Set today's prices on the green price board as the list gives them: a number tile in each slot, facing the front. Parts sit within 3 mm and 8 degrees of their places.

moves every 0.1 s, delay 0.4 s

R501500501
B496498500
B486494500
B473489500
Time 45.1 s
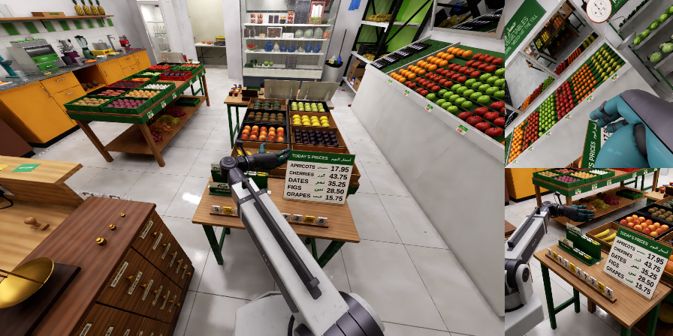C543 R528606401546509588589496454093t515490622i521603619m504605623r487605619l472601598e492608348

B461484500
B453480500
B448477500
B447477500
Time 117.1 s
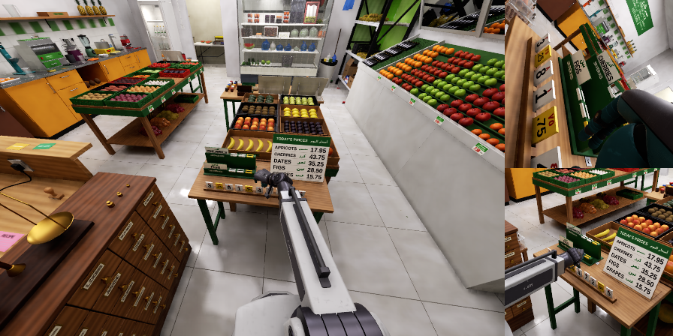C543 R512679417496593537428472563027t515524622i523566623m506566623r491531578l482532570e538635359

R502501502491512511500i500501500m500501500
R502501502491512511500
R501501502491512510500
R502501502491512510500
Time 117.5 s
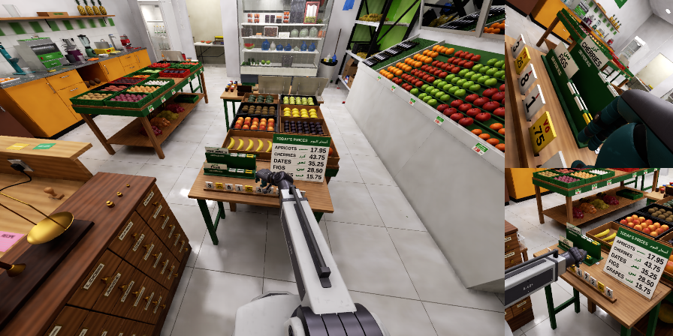C543 R512679417487596526442472577020t515529622i523564623m506565623r491531578l482532570e539635360

R502501501491512511500
R502502501491512511500
R501502501491512510500
R501501502491513510500
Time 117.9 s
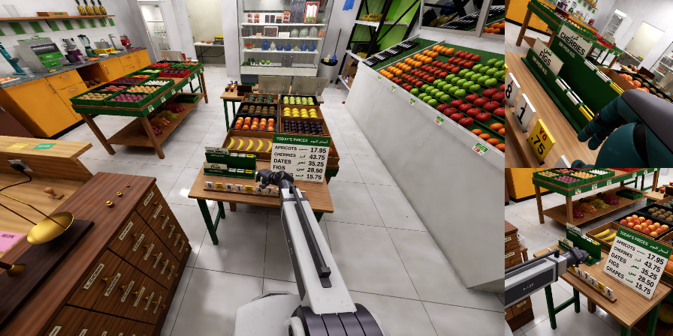C543 R512679417476596516462475589020t515530622i523565623m506565623r491531578l482532570e539635362

R502501502492513510500
R502502501492513510500
R501502501493511509500
R501502501494509507500
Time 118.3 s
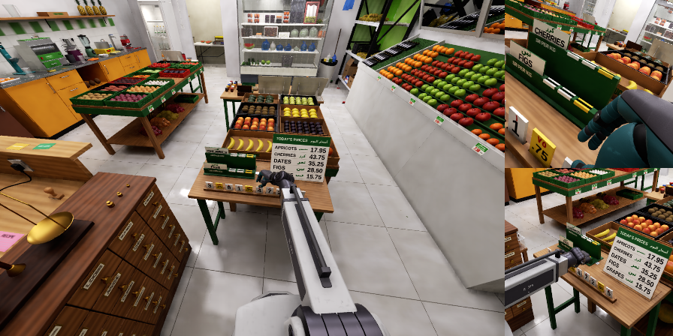C543 R512680417462592509483484597020t515530622i523565623m506565623r491531578l482532570e540636362

R501502501496507505500
R501502501498505503500
hold
R500500500499501500500
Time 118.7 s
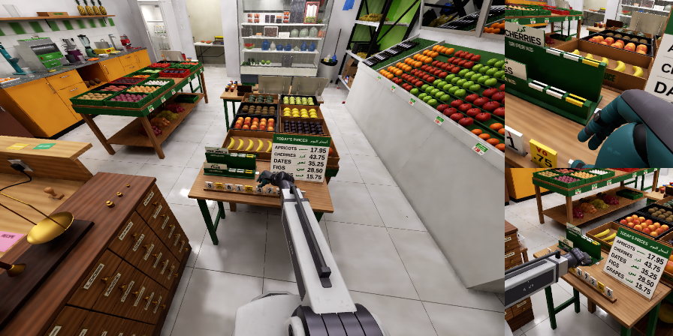C543 R512680417449586506505496600020t515530622i523565623m506565623r491531578l482532570e540636362

hold
R501500501
hold
hold
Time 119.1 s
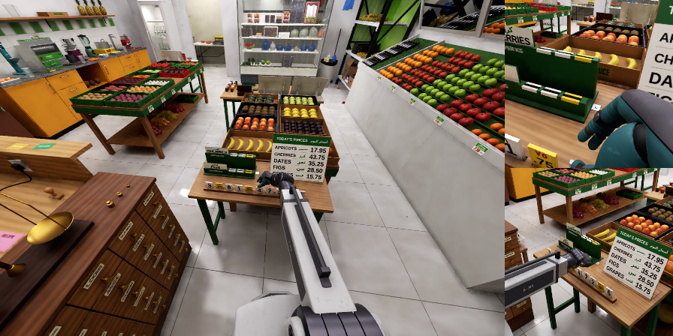C543 R512681417446584507512499599020t515530622i523565623m506565623r491531578l482532570e540637362

hold
R501505500500500501500
R501511500t500503500i500497500m500499500
R502516500t500506499i500494499m500495500
R501518500t500506500
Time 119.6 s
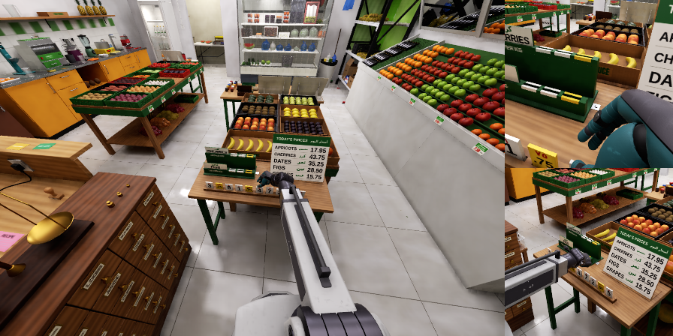C543 R512681417447584507512500599020t515530622i523565623m506565623r491531578l482532570e540637362

R501516501t500505500i500496499m500495500
R501512500t500504500m500495500
R501506500t500504500m500495500
Rt500504500i500501500m500495500
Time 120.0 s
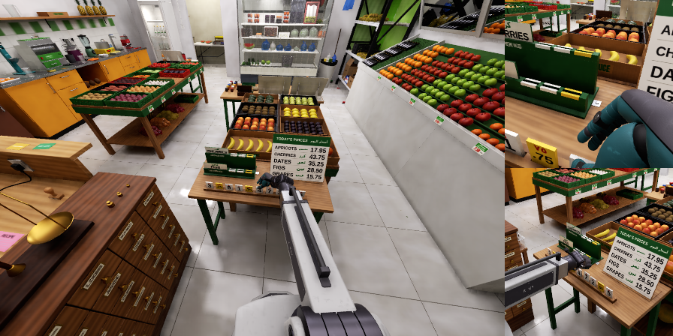C543 R512685417446584506512500599016t515532622i523563623m506564623r491531578l482532570e540641362

Rt500504500m500495500
Rt500500499m501500500
Rt500503499i500504501m500498499
Rt501508497i500501501m500496498r500499497l501500498
